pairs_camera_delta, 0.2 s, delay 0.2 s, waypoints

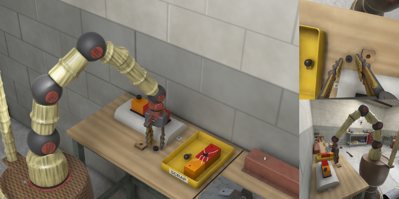R 28 204 2183, -1 82 57, -89 -26 37, 44. Camera 1460, 0 -82 -57

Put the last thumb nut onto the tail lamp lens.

position x=+0 y=+12 z=+8 rotation rx=+0.3 ry=+0.1 rz=+0.1
